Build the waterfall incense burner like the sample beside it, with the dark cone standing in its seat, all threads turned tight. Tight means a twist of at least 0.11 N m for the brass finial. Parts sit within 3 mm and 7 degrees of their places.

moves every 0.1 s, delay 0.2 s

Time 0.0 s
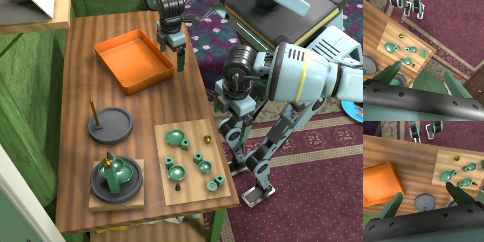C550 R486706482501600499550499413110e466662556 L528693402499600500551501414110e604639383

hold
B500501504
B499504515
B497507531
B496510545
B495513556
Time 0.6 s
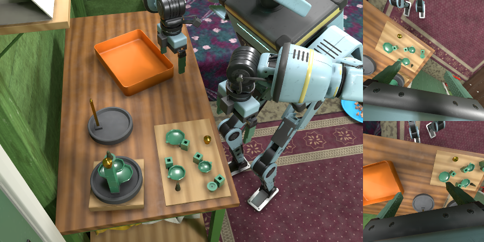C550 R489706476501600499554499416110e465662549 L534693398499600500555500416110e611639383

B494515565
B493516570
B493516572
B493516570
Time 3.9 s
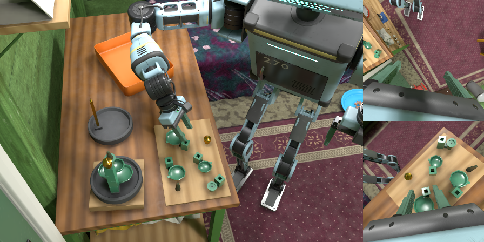C550 R499750436542589482460500409046e461690521 L604693378499600500585501448110e679639397

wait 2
R500512500
R499524500
R499530500e501509494
R500530499e501508494
R500524500e501508496
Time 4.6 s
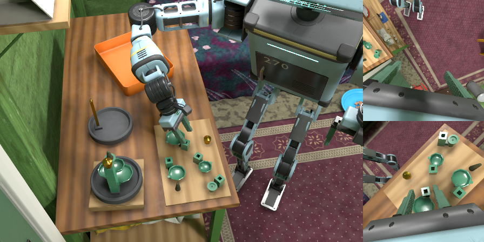C550 R499759436542589482460500408046e461693520 L604693378499600500585500448110e679639397

R500517500e501507497
R499509500e500502500
hold
R500500500
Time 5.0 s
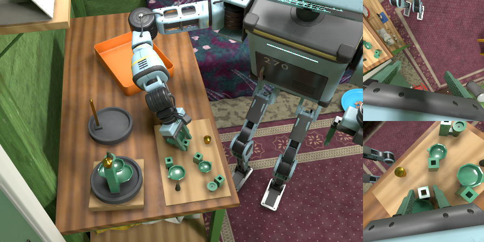C550 R499767436542589482460500408046e461695518 L604693378499600500585501448110e679639397

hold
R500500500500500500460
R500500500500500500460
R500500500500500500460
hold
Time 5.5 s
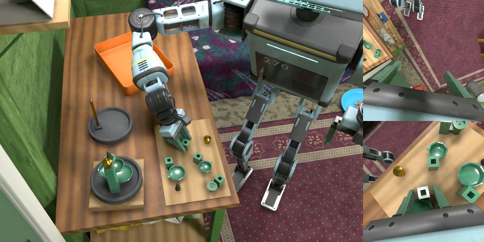C550 R499767436541589482460500408027e461695518 L604693378499600500585501448110e679639397

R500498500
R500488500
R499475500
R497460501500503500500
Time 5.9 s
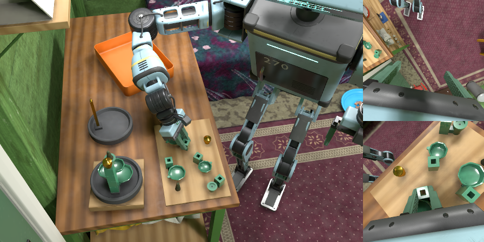C550 R499766436542589482460500408025e461694519 L604693378499600500585501448110e679639397

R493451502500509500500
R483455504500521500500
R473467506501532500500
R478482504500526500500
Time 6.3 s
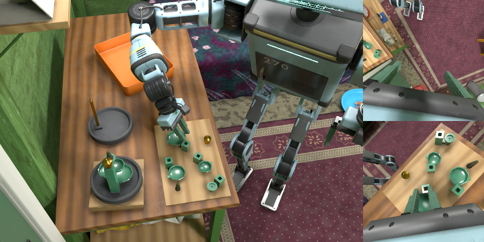C550 R496748436539589477450499413008e461688526 L604693378499600500585501448110e679639397

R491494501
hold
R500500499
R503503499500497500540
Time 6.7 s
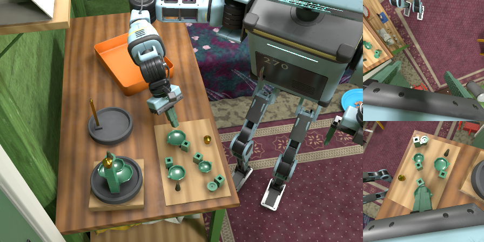C550 R489741438531589467428500431000e461687532 L604693378499600500585501448110e679639397

R508510498500492500540
R514518495500486500540
R520524492500481500533
R519523493500482499500
